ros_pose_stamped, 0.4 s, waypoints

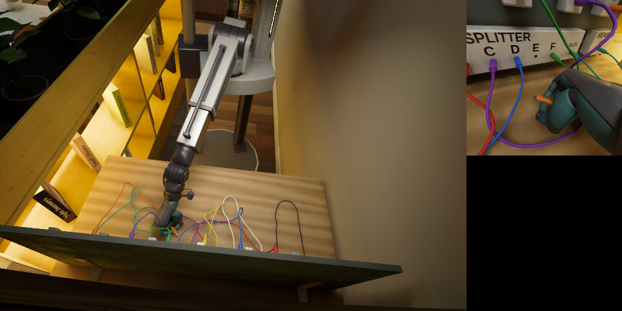R 722 -261 2, 42 30 -86, 58 -81 -1, 0, tips 17 36 104, 19 57 103, 6 33 78, -8 29 71, -16 30 62. Base. Camera 1011 -160 899, -57 15 -81, 12 99 9
pose: {position: {x: 0.7220, y: -0.2614, z: 0.0016}, orientation: {x: -0.918, y: -0.293, z: -0.254, w: 0.084}}
gripper: {position: 0.0000}
thumb: {thumb_x: 0.0174, thumb_y: 0.0362, thumb_z: 0.1042}
index: {index_x: 0.0192, index_y: 0.0572, index_z: 0.1028}
middle: {middle_x: 0.0065, middle_y: 0.0326, middle_z: 0.0783}
ring: {ring_x: -0.0083, ring_y: 0.0290, ring_z: 0.0714}
little: {little_x: -0.0163, little_y: 0.0302, little_z: 0.0617}
base: {forward: 0.0000, left: 0.0000, turn_left: 0.000}

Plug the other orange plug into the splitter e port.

pose: {position: {x: 0.7229, y: -0.2645, z: 0.0246}, orientation: {x: -0.942, y: -0.205, z: -0.255, w: 0.078}}
gripper: {position: 0.0005}
thumb: {thumb_x: 0.0184, thumb_y: 0.0432, thumb_z: 0.1002}
index: {index_x: 0.0202, index_y: 0.0502, index_z: 0.0998}
middle: {middle_x: 0.0071, middle_y: 0.0318, middle_z: 0.0719}
ring: {ring_x: -0.0082, ring_y: 0.0284, ring_z: 0.0652}
little: {little_x: -0.0165, little_y: 0.0308, little_z: 0.0583}
base: {forward: 0.0001, left: 0.0000, turn_left: 0.000}
